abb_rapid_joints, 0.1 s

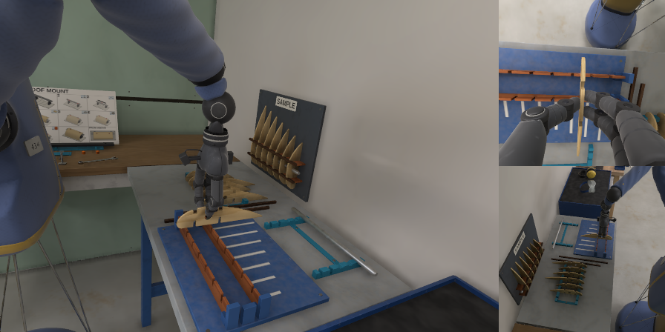R joints 138 46 -127 129 -67 26 68, 587 -246 132, -1 6 -100, -16 98 6, 0, tips 0 -12 176, 15 10 178, -15 11 178. Torso joints 575. Base. Camera 438 -946 497, 32 89 -32, 95 -30 11
MoveAbsJ [137.7,46.4,-127.0,128.9,-67.2,25.5,68.2], vmax, fine, tool0;
g_MoveTo 0.0;
Set_thumb [0.0,-11.7,176.1];
Set_index [15.2,10.5,177.8];
Set_middle [-15.2,10.8,177.7];
Set_torso [575.2];
Set_base [0.0,0.0,0.0];

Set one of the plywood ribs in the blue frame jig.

MoveAbsJ [137.3,47.9,-128.5,129.2,-68.0,23.9,66.4], vmax, fine, tool0;
Set_thumb [0.0,10.0,164.9];
Set_index [15.2,-7.0,169.6];
Set_middle [-15.2,-5.8,170.1];
Set_base [-0.1,-0.1,0.0];
